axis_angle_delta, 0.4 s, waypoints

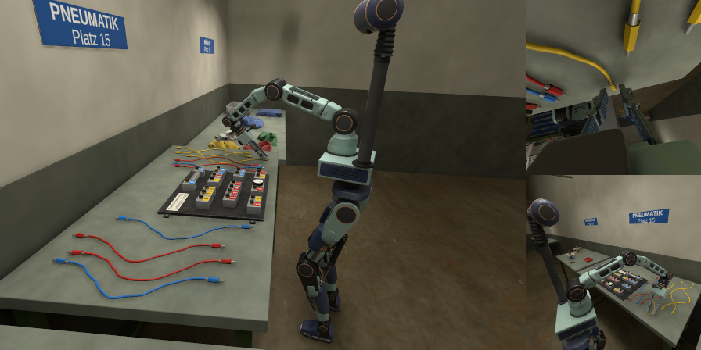R 478 -135 912, -66 -24 -71, 34 -94 0, 28. Base. Camera -123 1347 1445, 35 -86 -38, -92 -39 4

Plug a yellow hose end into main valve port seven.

position: 0.1 0.0 -0.8; rotation: 0.16 -0.98 0.11 0.1
